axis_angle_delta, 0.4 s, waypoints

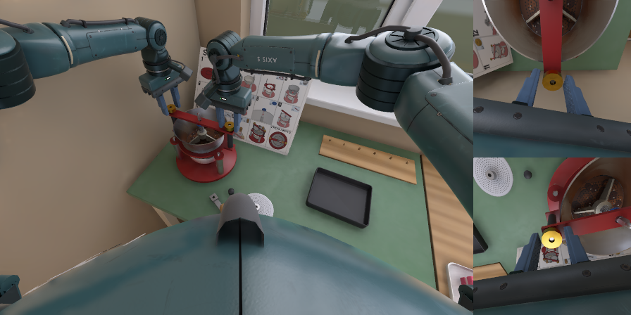R 536 27 208, 0 -1 -100, 40 92 -1, 37. L 614 210 208, -1 1 -100, -80 60 1, 37. Base. Head 1 53. Camera 104 1 621, 61 1 -79, 1 -100 0

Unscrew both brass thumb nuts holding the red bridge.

right position: 0.1 -0.1 0.0; rotation: 0.00 -0.01 -1.00 51.6
left position: 0.0 0.1 0.0; rotation: 0.00 0.01 -1.00 51.6
base: 0.0 0.0 0.0
head: 0.1 -0.9
